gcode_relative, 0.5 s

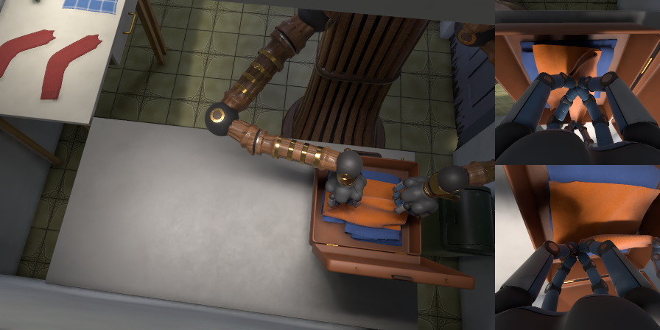R 561 -57 149, 6 17 -98, 70 69 16, 5, tips 0 -11 179, 15 3 179, -1 14 177, -19 3 174. L 568 142 147, 6 -17 -98, 71 70 -8, 5, tips 0 14 175, 15 -2 175, -2 -10 174, -6 2 170. Base. Camera 952 -327 1477, -33 -6 -94, -13 99 -2

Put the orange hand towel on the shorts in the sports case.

T1 G91 G1 X-39.0 Y-0.7 Z-26.3 A0.0 B-1.5 C0.0 S0.0
T2 G91 G1 X-41.2 Y-0.1 Z-26.6 A-0.2 B-1.5 C0.1 S0.0
